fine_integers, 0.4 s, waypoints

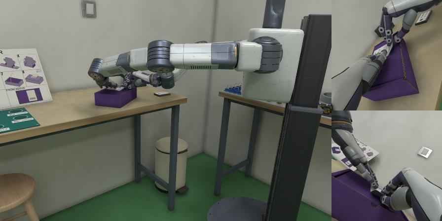R 711 -17 905, 76 6 -64, 64 6 77, 0, tips 15 39 124, 21 50 125, 4 51 125, -12 49 122, -28 49 109. L 743 93 856, 7 -21 -98, -35 91 -22, 28, tips 55 -104 74, 27 -141 100, 4 -153 102, -18 -145 97, -39 -119 90. Camera 98 1114 1186, 31 -90 -31, -94 -34 3
71095,-1727,90491,16335,17863,8281,0,1453,3856,12439,2107,4974,12547,448,5063,12452,-1246,4899,12157,-2789,4872,10915,74296,9251,85641,-5645,30348,-3373,2846,5527,-10365,7442,2670,-14118,9998,384,-15303,10204,-1783,-14476,9711,-3927,-11885,9012

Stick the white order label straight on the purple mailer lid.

71084,-1671,90506,16336,17869,8302,13,1474,4943,12089,1994,4290,12244,402,4790,12320,-1176,4582,12027,-2782,4869,10916,74283,9253,82864,-5639,30336,-3382,2981,5478,-10385,7454,2703,-14342,9692,479,-15309,10177,-1810,-14438,9740,-4033,-12324,8472
